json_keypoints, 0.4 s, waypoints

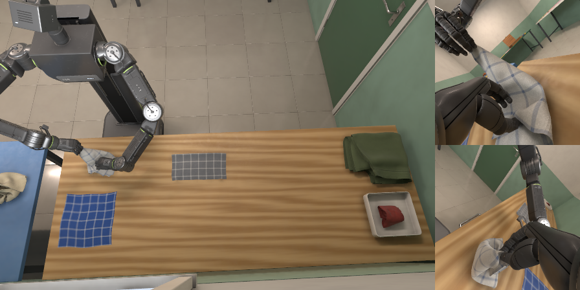R 431 -33 946, 0 0 -100, -9 100 0, 0, tips 13 39 103, 17 47 105, 3 47 104, -11 42 102, -23 45 92. L 468 55 803, -9 -37 -93, 23 90 -38, 28, tips 13 -20 104, 18 -60 105, 3 -60 105, -10 -59 102, -23 -61 92. Base. Camera 967 634 2217, -38 2 -92, 4 100 0
{"right": {"points": [430.4, -32.7, 1065.6, 431.4, -42.9, 945.6, 429.7, -23.0, 945.6], "thumb": [12.6, 38.7, 102.6], "index": [17.4, 47.5, 105.1], "middle": [3.2, 46.8, 104.1], "ring": [-10.6, 42.0, 102.2], "little": [-23.1, 44.6, 92.2]}, "left": {"points": [478.5, 99.2, 913.7, 473.5, 76.8, 793.6, 462.6, 33.9, 811.5], "thumb": [12.6, -19.7, 104.3], "index": [17.8, -60.0, 105.3], "middle": [3.2, -60.0, 105.2], "ring": [-10.3, -59.0, 102.5], "little": [-23.0, -60.7, 92.0]}, "base": [0.0, 0.0, 0.000]}

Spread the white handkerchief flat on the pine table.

{"right": {"points": [430.4, -33.0, 1065.6, 431.4, -43.4, 945.7, 429.7, -23.4, 945.6], "thumb": [14.6, 49.3, 97.6], "index": [17.0, 38.8, 101.5], "middle": [3.6, 43.7, 103.1], "little": [-23.0, 44.6, 92.2]}, "left": {"points": [479.2, 100.6, 912.8, 473.5, 78.2, 793.1, 463.7, 39.3, 808.6], "thumb": [12.7, -22.4, 104.3], "index": [17.8, -56.6, 105.4], "middle": [3.2, -56.1, 105.3], "ring": [-10.3, -53.8, 102.5], "little": [-23.0, -55.6, 92.0]}, "base": [0.4, 0.5, -0.001]}
